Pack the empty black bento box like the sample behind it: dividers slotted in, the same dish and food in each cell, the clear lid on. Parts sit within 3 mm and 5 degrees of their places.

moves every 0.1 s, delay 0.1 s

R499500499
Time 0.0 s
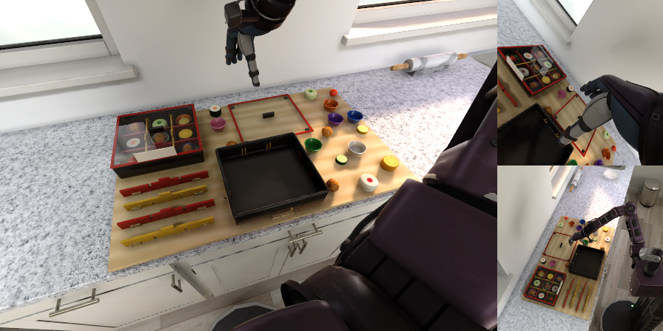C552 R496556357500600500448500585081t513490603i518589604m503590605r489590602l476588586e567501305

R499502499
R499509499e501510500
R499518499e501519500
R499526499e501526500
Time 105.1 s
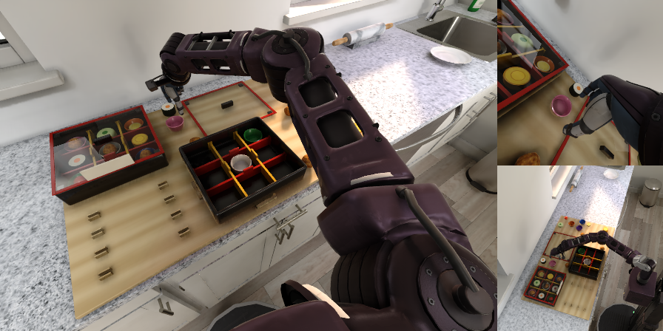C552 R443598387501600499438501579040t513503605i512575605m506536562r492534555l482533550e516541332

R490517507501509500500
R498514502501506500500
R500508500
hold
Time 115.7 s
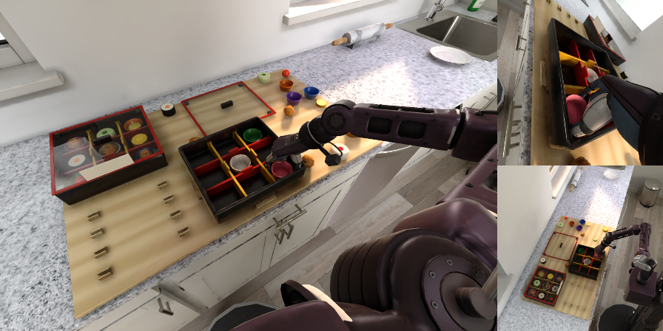C552 R521615340499600501401499515041t513502605i512575605m506537558r492535551l482535546e595553300

R499487499
R499478499m500500502r500500502l500499502
R499471499
R504469502500503500500l500500501e504504491
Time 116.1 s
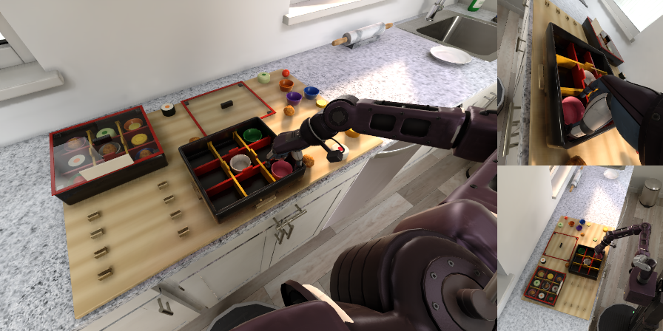C552 R521611340499600501401499515041t512503605i513576605m506537562r492533554l482533549e595553299

R514469506500508499500r500501501l500500501e508507486
R528474512499510499500e510509482
R541482517499510500500e510509480
R549492520499508500500e509508481
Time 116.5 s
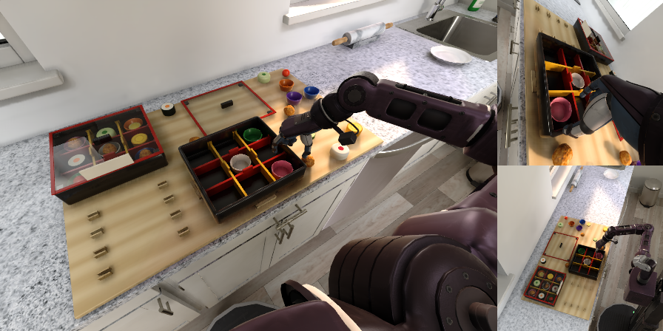C552 R526599342500600501403500523041t512503605i513576605m506537562r492534555l482533550e598555294

R551498521500506499500e507508484
R552499522500506499500e505505488
R551500522500507499500e503505492
R549502521500508499500
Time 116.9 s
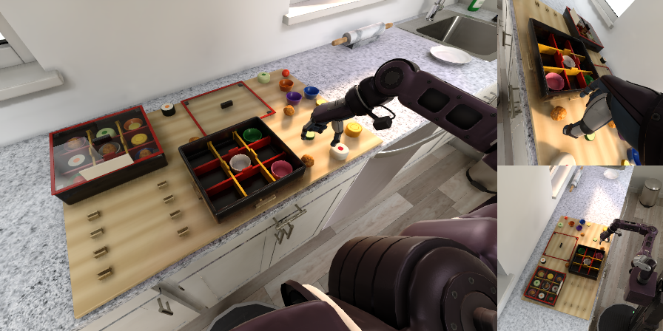C551 R546597350500600500405500532041t512503605i513576605m506537562r492534555l482533550e601558288

R544506519500508499500
R534511515500507499500
R521515509500506499500
R508515504
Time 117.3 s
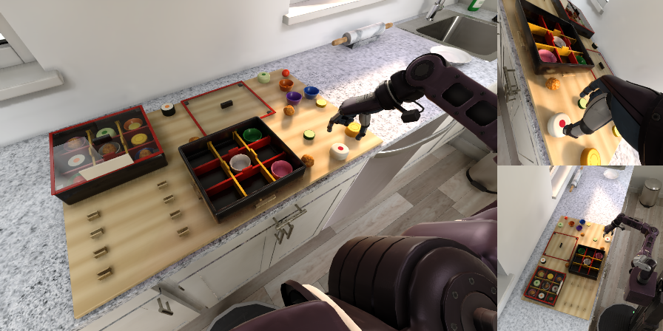C551 R563599358500600500409500541041t512503605i513576605m506537562r492534555l482533550e601558287

R502511501500502499500
R499507500
hold
hold
